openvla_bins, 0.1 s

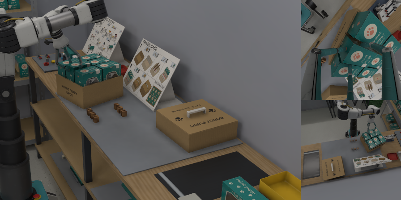R -413 -172 2436, 27 75 61, 70 -58 41, 63, tips 0 -25 196, 40 18 199, -40 20 199. Base. Camera 1044, 1 -91 -41

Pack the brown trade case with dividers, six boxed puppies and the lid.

128 128 128 128 128 128 70 128 128 128 128 128 128 128 128 128 128 128 128
